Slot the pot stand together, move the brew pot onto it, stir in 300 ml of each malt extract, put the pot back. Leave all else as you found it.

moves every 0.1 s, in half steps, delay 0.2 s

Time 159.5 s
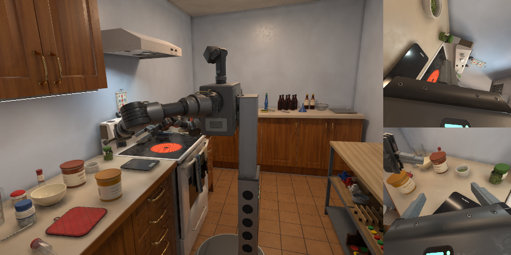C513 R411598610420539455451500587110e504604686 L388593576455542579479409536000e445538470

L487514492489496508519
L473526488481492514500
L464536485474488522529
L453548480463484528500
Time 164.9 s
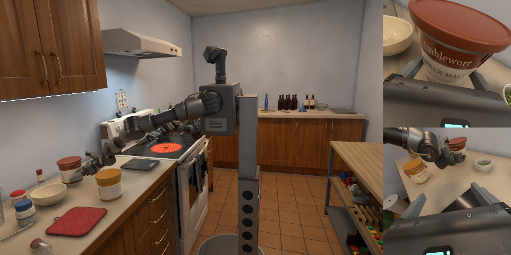C513 R420607594428537441437500578110e508609681 L329633550410539481480500598107e429563527

L511486504499506506500
L520480510499512506500
L534474515498520504500e497468442
L543470520500528503500e499462428
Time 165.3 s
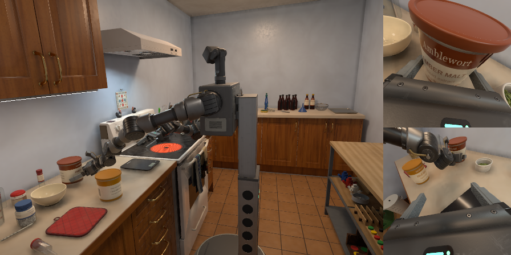C513 R420607594428538441437500578110e508609681 L329633550409538484483500598107e429562527

L560468523500536503500e503458415
L572464529500540503500e510460410
L592462533500544503500e520470400
L609460535501546502500e529482396
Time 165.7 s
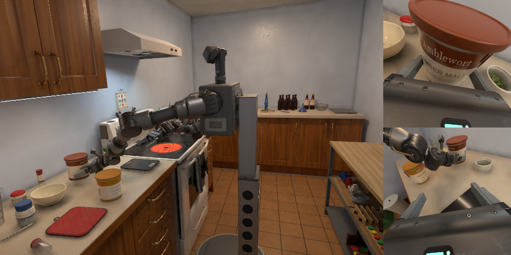C513 R420607594428538441437500578110e508609681 L339629554408538503504501600107e428555514

L628462534501544502500e541506392
L641466531502542503500e552528393
R506498501 L647476522502540503500e563540395
L649480515504540502500e565538406
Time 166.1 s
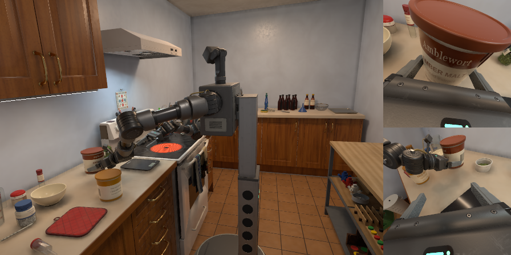C513 R420607594428538441437500578110e508609681 L361624561413539531535502594107e433552493

L648490501504538502500e570530410
L646498491504540502500
L639508475504544502500
L626516465504546502500e575502426
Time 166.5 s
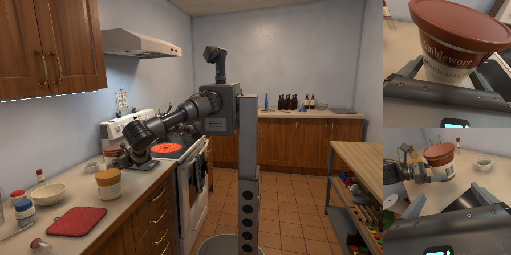C513 R420607595428538441437500578110e508609681 L391623561425539554559502581107e446558473

L603522460504546502500
L576524461504542502500
L548526471504534502500
L531528482503524500500e516508491
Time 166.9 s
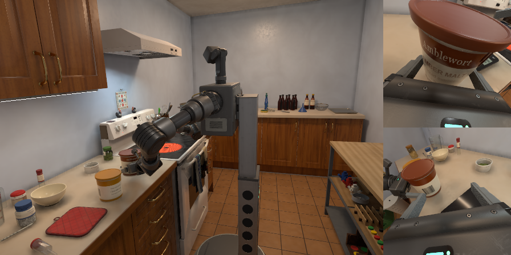C513 R421607594428538441437500578110e508609681 L414628553446539575582502558107e459558458

L515526494503514500500e507522502
L509524498
L506522501
L504514502
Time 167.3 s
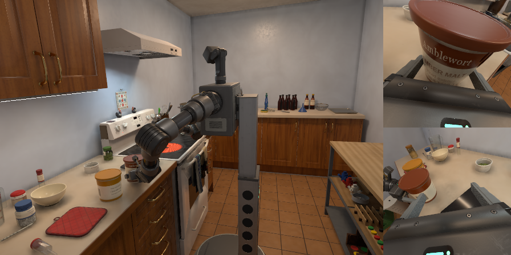C513 R420607595428538442437500578110e508609681 L418636549458539582589501545107e463559455

L504506502
L504502502503500500510
hold
L504500502
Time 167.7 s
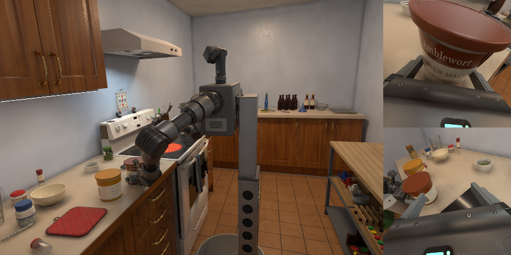C513 R421607594428538442437500578110e508609681 L418639550458538583589501545107e462562457

hold
L504504499
L508506491
L512508483
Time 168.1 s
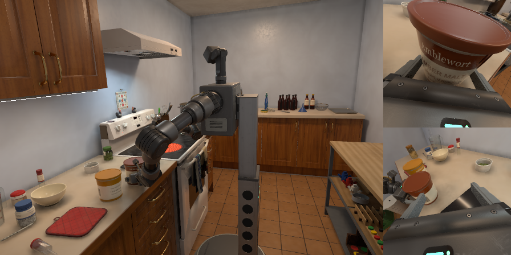C513 R421607595428537441437500578110e508609681 L418639550458537583589501545110e462562457

L518508474
L521504464
L525482454
L529460448500500500496
